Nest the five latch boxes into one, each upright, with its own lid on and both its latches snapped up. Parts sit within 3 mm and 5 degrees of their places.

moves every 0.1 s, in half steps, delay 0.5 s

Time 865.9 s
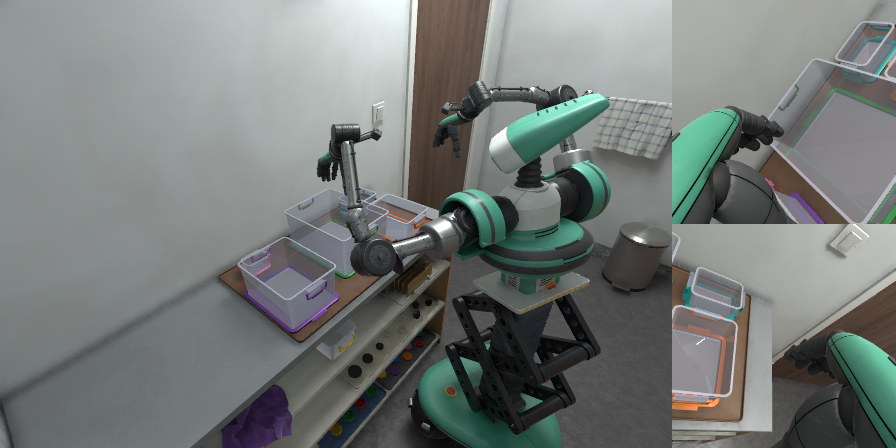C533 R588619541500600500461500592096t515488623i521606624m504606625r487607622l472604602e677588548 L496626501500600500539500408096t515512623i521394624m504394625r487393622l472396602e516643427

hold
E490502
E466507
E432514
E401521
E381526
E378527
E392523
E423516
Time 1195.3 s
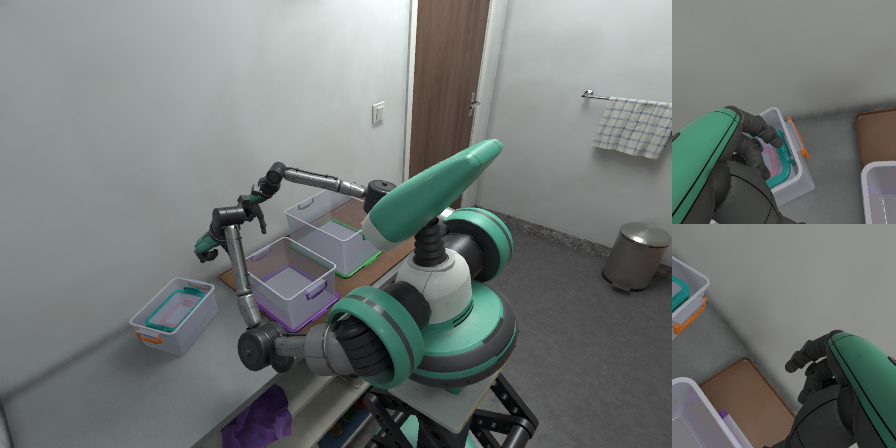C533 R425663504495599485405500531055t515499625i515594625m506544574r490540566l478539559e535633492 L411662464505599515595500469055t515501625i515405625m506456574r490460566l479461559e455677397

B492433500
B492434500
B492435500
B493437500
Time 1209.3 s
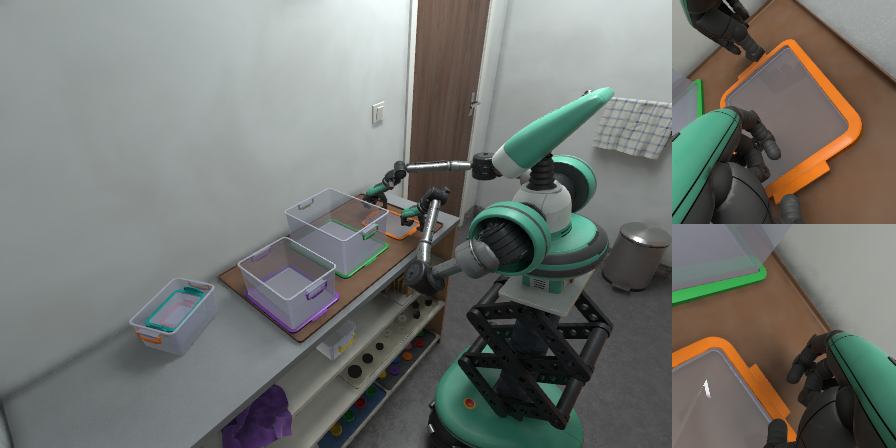C533 R530708595501600500405501532022t517521607i517572608m506544574r490540566l479539559e637654576 L567709558500600501573501431021t517478606i517428607m506456575r490460566l479461560e559697467

R500498500500498500500
hold
R499502499 L501500501
R496508499 L500504503499498499500
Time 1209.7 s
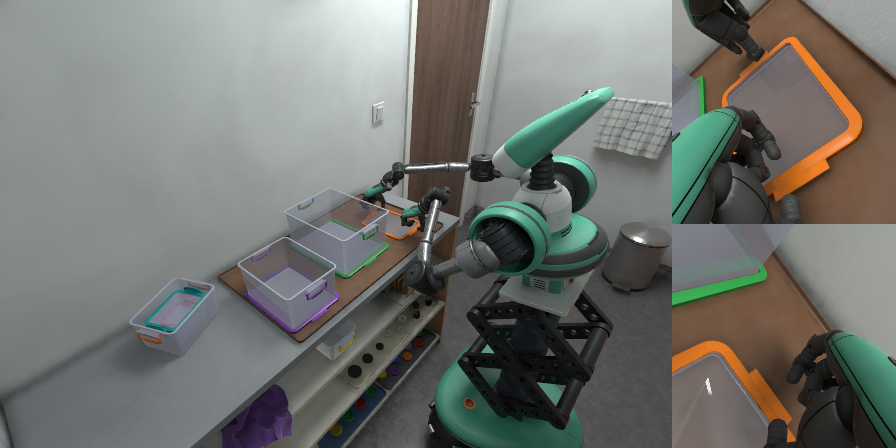C533 R530709596500600500405500532022t517521607i517572608m506544574r490540566l479539559e637654576 L568709558499600501573501431021t517478606i517428607m506456575r490460566l479461560e559697467

R493516499499498501500 L497512506
R493524499 L497520506
R496530499500498500500 L500524506
R497528500 L501522501
R499520501e497504497 L500518500
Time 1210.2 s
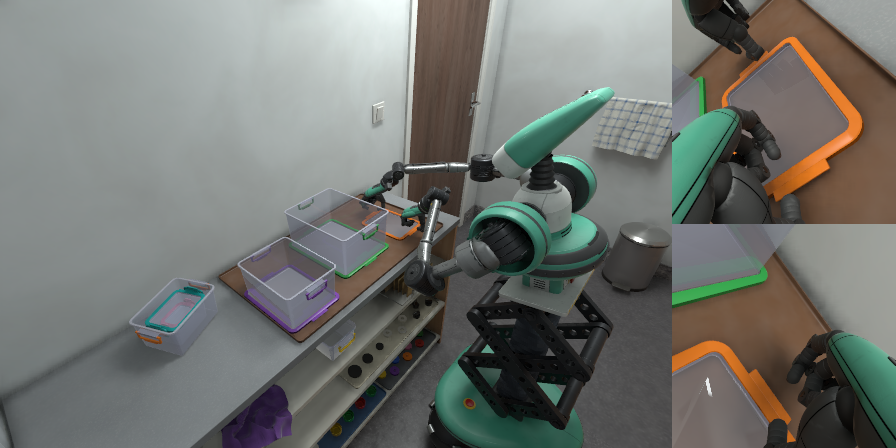C533 R530709595500600500405500531022t517521607i517572608m506544574r490540566l479539559e636654575 L568709558500600500573501431021t517478606i517428607m506456575r490460566l479461560e560697467

R500514500e499500499 L500512500
L500506500
Li500500501
R500504500 L500504500499500499500
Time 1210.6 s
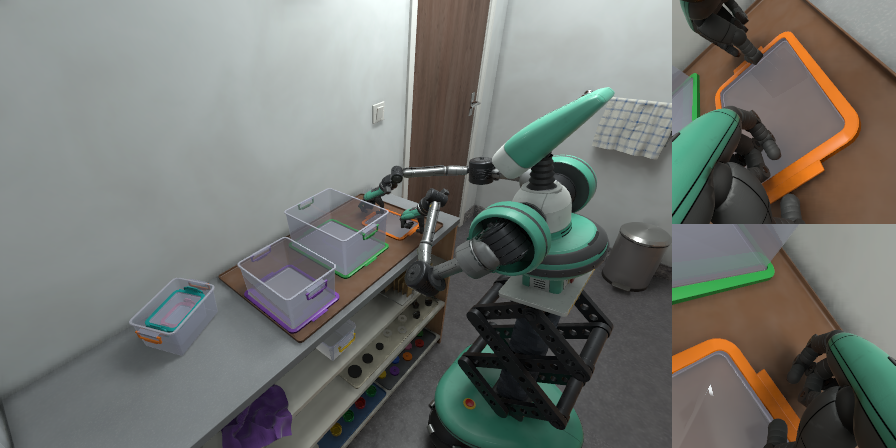C533 R528715595500600499405500530022t517521607i517572608m506544574r490540566l479539559e634657573 L567713559500600500573500432021t517478606i517428607m506456575r490460566l479461560e560698467

hold
Li500499502
R500504500t501505500i500495500 Lt500495500i500504501
hold
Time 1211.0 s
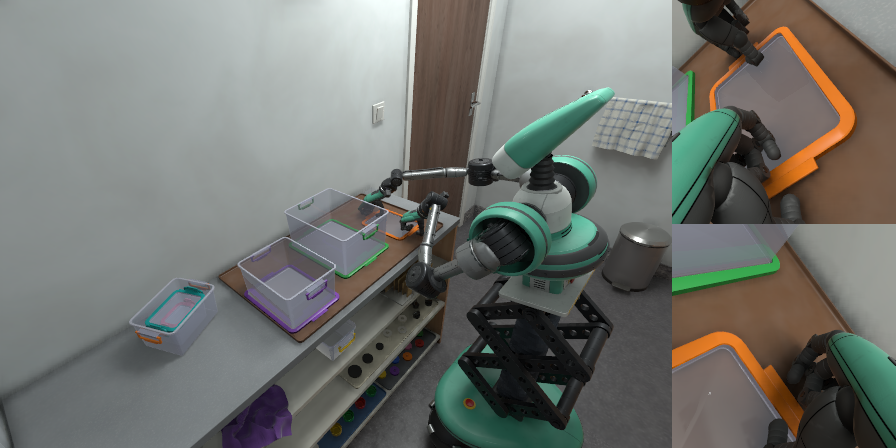C533 R528717595500600500405500530022t516522606i517572608m506544574r490540566l479539559e634657573 L567715559500600500573500432021t517478606i517428607m506456575r490460566l479461560e561698466

Ri500495500 L501504499i500504501
Ri501495500 Li500504501
Rt500498501i501495500 Lt500499500i500504501
Rt500497501i501495500 Lt500498500i500504501
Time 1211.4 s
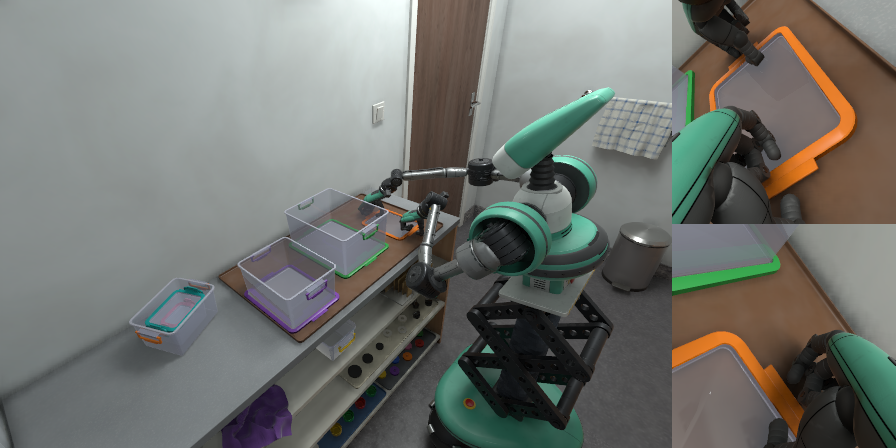C533 R528717595500600500405500530021t516522606i517572608m506544574r490540566l479539559e634657573 L567715559500600500574500432020t517478606i517429607m506456575r490460566l479461560e561698466

Rt500499500i500499499 Lt500497500i500504501
Rt500504499i500497498m500500498r500500498l500500498 Lt501497500i500499501
Rt501508498i501495497m500500497r500500497 Lt501500500i500500501
Rl500500497 Lt500499499i500503499m500500499r500500499l500500499
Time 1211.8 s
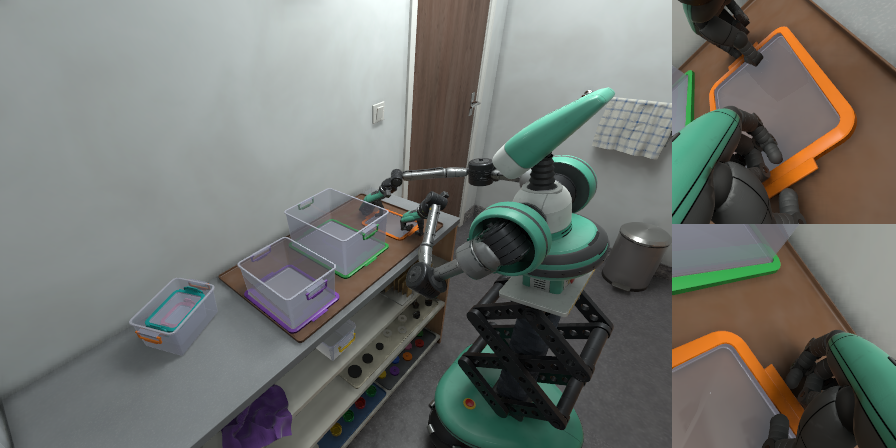C533 R528717595500600500405500530015t517525606i518565608m506544574r490540566l479539559e634657573 L567715559500600500573500432013t517473606i517434607m506456575r490460566l479461560e561698466

Rt500507498i501492497m500500497r500500497 Lt500497498i501506498m500500497r500500497l500500497
Rm500500497r500500497l501501498 Lt500494497i501507497l501500497
Rm500500497l501501498 L501502499m500500497r500500497
R499502501m500500497r500500497l501501498 L501500499t500494498i501508497m500500497r500500497l501499497
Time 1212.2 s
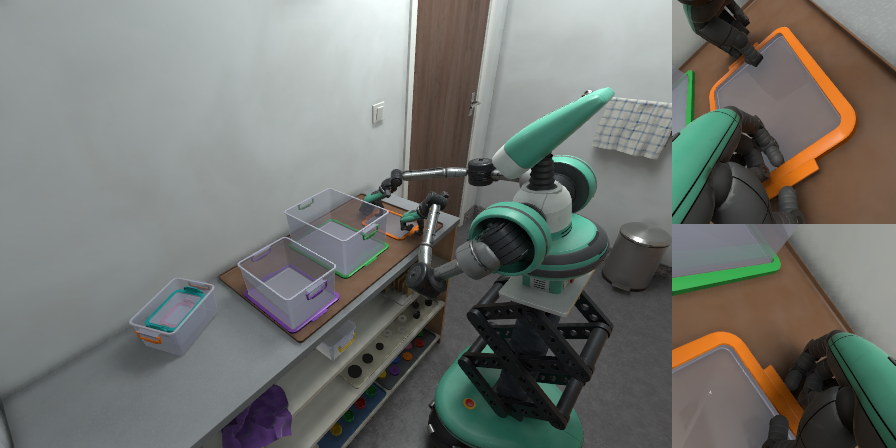C533 R528717595500600500405500530013t518526606i518564608m506544573r490540564l479540558e634657573 L567715559500600500573500432010t518471607i518435607m506456575r490460566l479461560e561698466

R499496501 L501496499m500500497
R497490500m500500497r500501497l500500498 L500490500m500500497r500500497
R499480501 L500480500m500500497r500500497l500500498
R500468500t498507496m500500497r500501498l500500498 L501470499m500500497l500500498
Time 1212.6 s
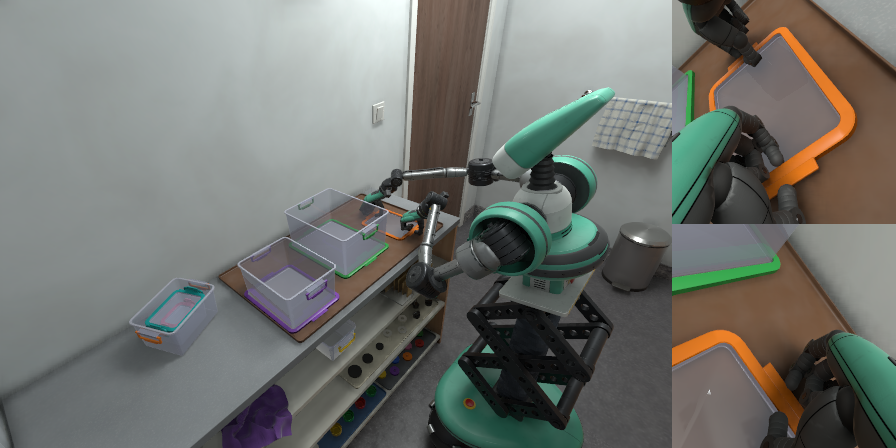C533 R528717595500600499405500530012t518527606i518564608m506544569r490540561l479540555e634657573 L567715559500600500574500432009t518470605i518436607m506456572r490460563l479461557e561698466

R503464500 L501466499m500500497r500499497l500500498
R501466501 L501466499e486482511
R501472501t497506496m500501498r499501499l500501499 L500472500m500500497l500499498e480476508
R500478500 L500480500e480478506
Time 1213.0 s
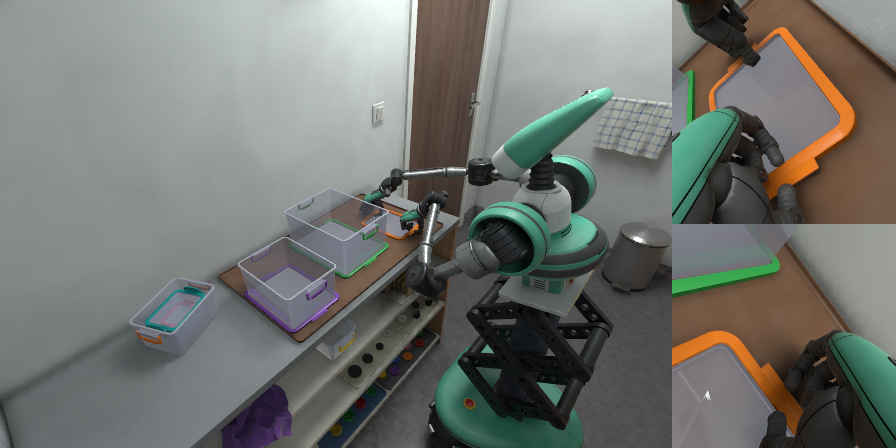C533 R528715595500600499405500530012t519527607i518563607m506544566r490541558l479541553e634656573 L567713559501600500573499432009t517470606i518436608m506456568r490460560l479460554e560698467

R500486500 L501488499t501495498m500499498r499499499e487486504
R500494500500498500500r500501499
hold
Lr500498499l500499500
